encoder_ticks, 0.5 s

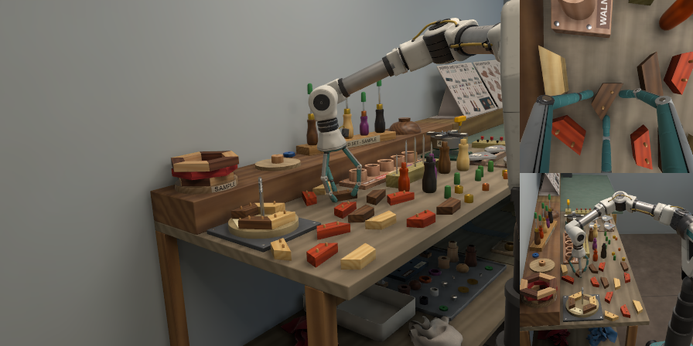R joints 100 47 -123 73 -81 75 57, 583 -358 18, -9 -13 -99, -83 56 0, 58, tips 0 -36 200, 30 18 199, -30 17 200. Torso joints 378. Base. Camera -88 833 403, 62 -75 -22, -78 -62 -7
3191,2583,653,2874,1124,2899,2692,58,0,-36,200,30,18,199,-30,17,200,378,0,0,2048

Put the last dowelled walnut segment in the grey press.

3192,2582,653,2874,1124,2899,2692,39,0,-25,200,23,13,199,-21,12,200,378,0,0,2048
